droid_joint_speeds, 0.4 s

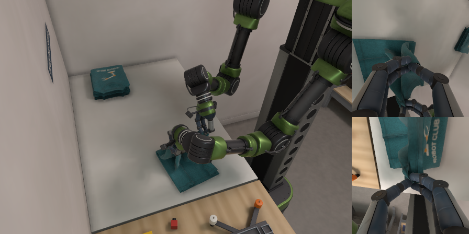R joints -22 10 121 43 -104 134, 439 18 969, 0 10 -99, 0 -99 -10, 0, tips 0 -6 142, 12 7 145, -12 7 145. L joints -3 23 91 70 -95 114, 591 18 970, 0 -50 -87, 0 -87 50, 0, tips 0 4 141, 12 -7 144, -12 -8 144. Torso joints 612. Base. Camera 951 625 1791, -38 -62 -69, -86 50 2

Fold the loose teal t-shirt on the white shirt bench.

[0.10, -0.03, 0.04, 0.04, -0.08, -0.05, 1.00, 0.000, 0.000, 0.000, 0.000, 0.000, 0.000, 0.000, 0.000, 0.000, -0.07, 0.00, -0.01, -0.03, 0.06, 0.01, 1.00, 0.000, 0.000, 0.000, 0.000, 0.000, 0.000, 0.000, 0.000, 0.000, 0.000, 0.000, 0.000, 0.000]
